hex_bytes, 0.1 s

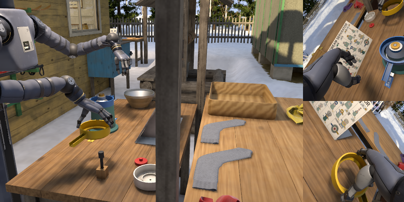R -252 449 1097, -1 100 -1, 98 1 21, 96, tips 15 -23 117, 21 115 118, 4 116 120, -12 115 117, -28 108 100. L -183 309 1586, 0 100 -1, -64 1 77, 40, tips 15 -20 124, 23 -74 125, 6 -74 125, -10 -40 66, -21 -39 59. Base. Camera 614, 0 29 96, 100 1 0

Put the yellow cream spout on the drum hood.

82182D7E58028047BF00080080080080080080080080080080080080080080080080080080080080080096A800800800800800800800800800800800800800800800800800800
